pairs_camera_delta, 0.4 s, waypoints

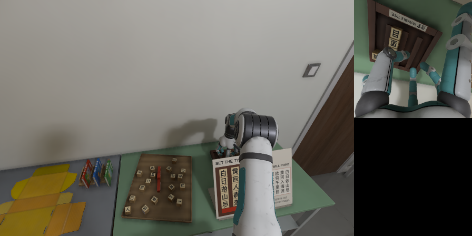R 297 219 1021, 0 81 59, -88 -27 38, 35, tips 0 -25 147, 110 -36 132, 15 20 146, -15 21 147, -112 -37 130. Base. Camera 876, 0 -81 -58

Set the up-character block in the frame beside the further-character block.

position x=-102 y=+43 z=-60 rotation rx=-0.1 ry=+24.9 rz=+18.4 thumb thumb_x=+0 thumb_y=+0 thumb_z=+0 index index_x=+3 index_y=-1 index_z=-3 middle middle_x=+0 middle_y=+0 middle_z=+0 ring ring_x=+0 ring_y=-1 ring_z=+0 little little_x=+0 little_y=+0 little_z=+0 | base forward=+0 left=+0 turn_left=+0.0
